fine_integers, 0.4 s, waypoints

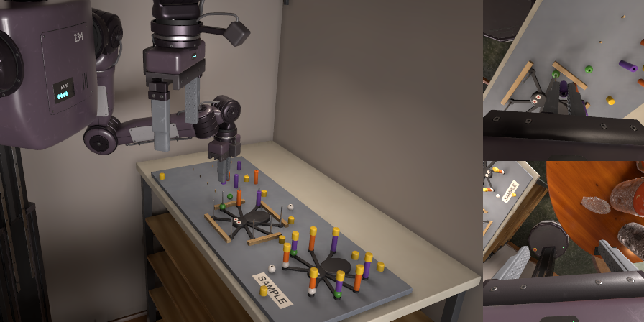R 454 -234 497, 0 0 -100, 0 -100 0, 110. L 360 385 120, 0 1 -100, 24 97 0, 12. Base. Camera 694 -865 745, -20 89 -40, 97 24 4
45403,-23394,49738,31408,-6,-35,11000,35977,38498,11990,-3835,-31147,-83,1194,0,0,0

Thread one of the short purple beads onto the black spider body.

45411,-23382,49738,31414,-6,-44,11000,36795,36538,11196,-3827,-31178,-9,26,-3,1,-2
